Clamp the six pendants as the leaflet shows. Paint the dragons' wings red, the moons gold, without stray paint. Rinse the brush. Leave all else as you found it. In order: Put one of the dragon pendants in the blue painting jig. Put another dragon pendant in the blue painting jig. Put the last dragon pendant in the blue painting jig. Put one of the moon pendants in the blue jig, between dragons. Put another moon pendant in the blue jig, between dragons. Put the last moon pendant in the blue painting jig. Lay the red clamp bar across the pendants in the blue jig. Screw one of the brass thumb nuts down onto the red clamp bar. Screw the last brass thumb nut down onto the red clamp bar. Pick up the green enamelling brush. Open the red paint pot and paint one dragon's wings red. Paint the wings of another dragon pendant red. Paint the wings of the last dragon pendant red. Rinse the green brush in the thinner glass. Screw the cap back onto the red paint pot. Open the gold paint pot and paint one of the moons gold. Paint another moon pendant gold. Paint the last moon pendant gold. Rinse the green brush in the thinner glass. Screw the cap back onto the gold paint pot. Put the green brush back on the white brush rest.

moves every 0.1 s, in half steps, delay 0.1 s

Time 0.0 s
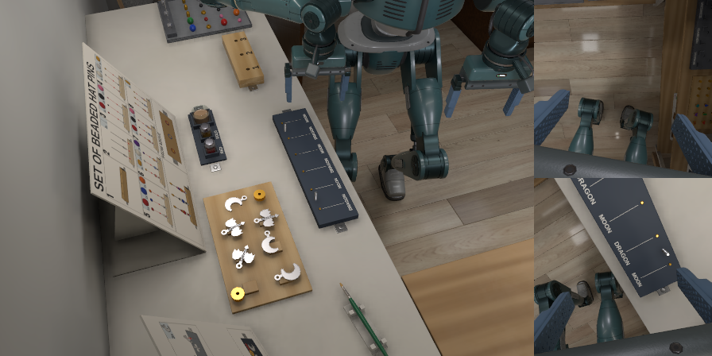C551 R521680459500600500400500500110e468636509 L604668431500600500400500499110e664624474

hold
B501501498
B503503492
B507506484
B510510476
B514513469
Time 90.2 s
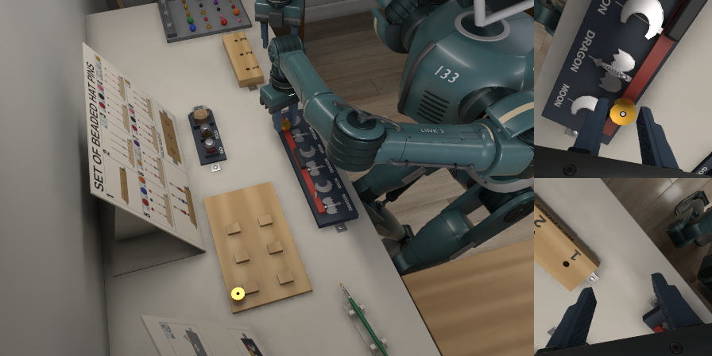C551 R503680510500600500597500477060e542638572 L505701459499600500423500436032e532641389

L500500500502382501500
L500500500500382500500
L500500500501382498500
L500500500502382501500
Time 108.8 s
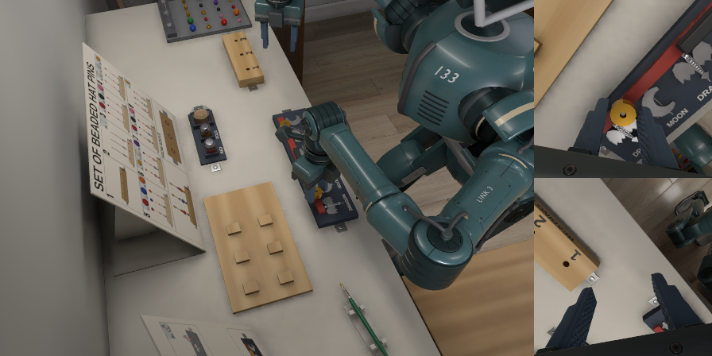C551 R503680510500600500597500477060e542638572 L520701406500600501567500574032e555647339

L500500500500382500500e499490502
L500500500500382500500
L500500500500382500500
L500500500502382501500
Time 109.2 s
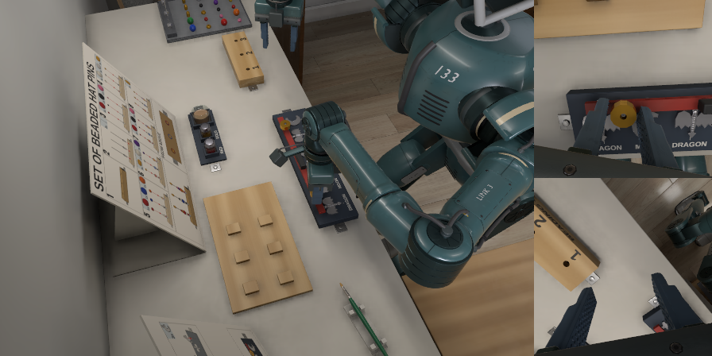C551 R503680510500600500597500477060e542638572 L520701406500600500490500599032e555646339

L500500500502380501500e502488501
L500500500502380501500
L499500502502382501500
L500500500502382501500
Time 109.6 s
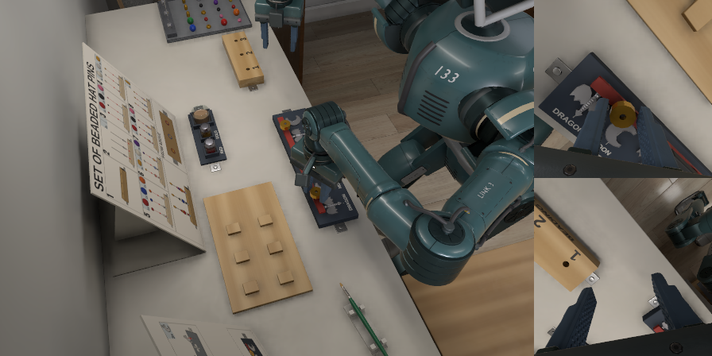C551 R503680510500600500597500477060e542638572 L520701406500600500417500556032e555644340

L500500500500382500500e499490502
L500500500501382498500
L500500500502380501500
L500500500502380501500e501488503
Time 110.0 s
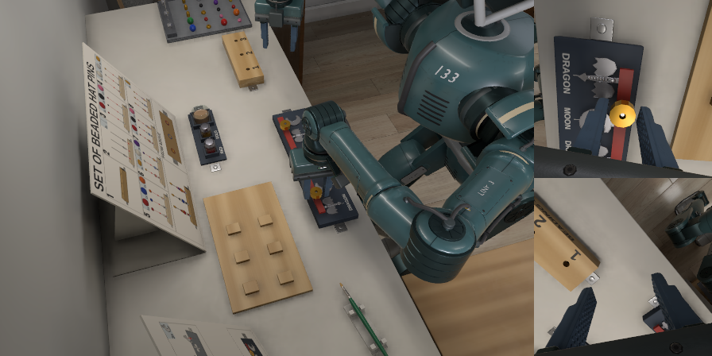C551 R503680510500600500597500477060e542638572 L520701406500600500404500473032e555643340

L500500500502382501500
L500500500500382500500
L500500500500380500500
L500500500502382501500e501488503
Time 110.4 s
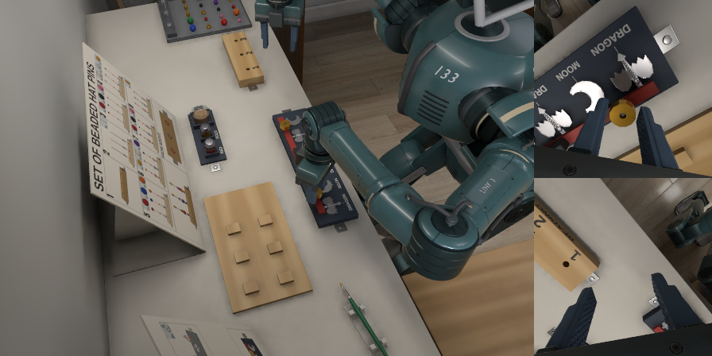C551 R503680510500600500597500477060e542638572 L520701406500600500458500409032e555641340

L500500500502382501500
L500500500500382500500
L500500500500382500500
L500500500502380501500e501486504
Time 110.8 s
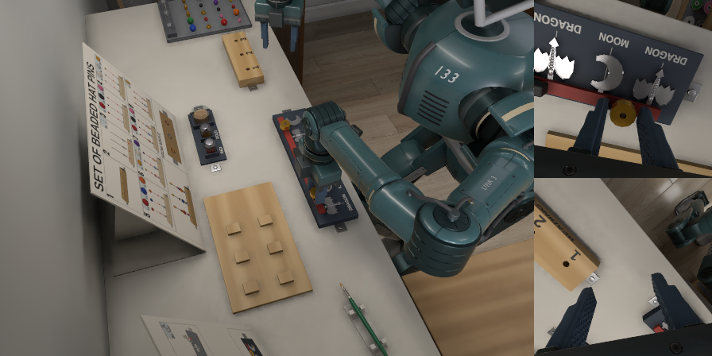C551 R503680509500600500597500477060e542638572 L520701406500600500542500409032e555639340

L500500500502380501500
L500500500502382501500
L500500500502386501500
L500498500500420500500e501488503
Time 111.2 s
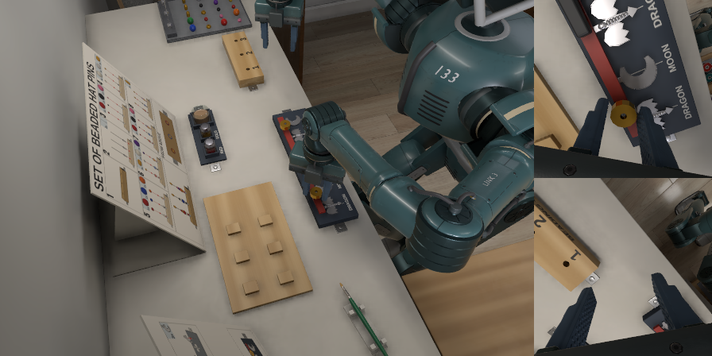C551 R503680510500600500597500477060e542638572 L520701406499600500597501474032e556637341

L500500500501466498500
hold
L500500500500500500500
hold
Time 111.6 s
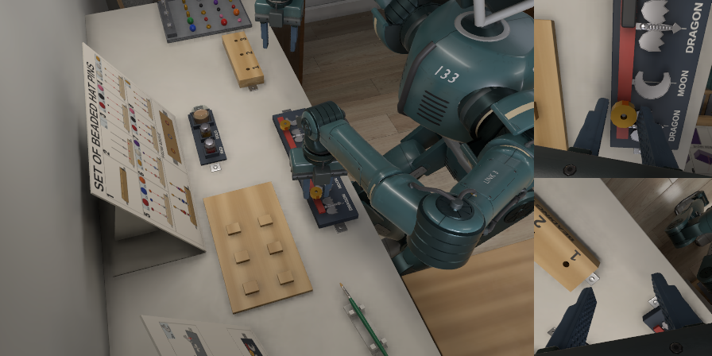C551 R503680510500600500597500477060e542639572 L520701406500600500600500510032e556635341

hold
L500500500500500500489
hold
hold
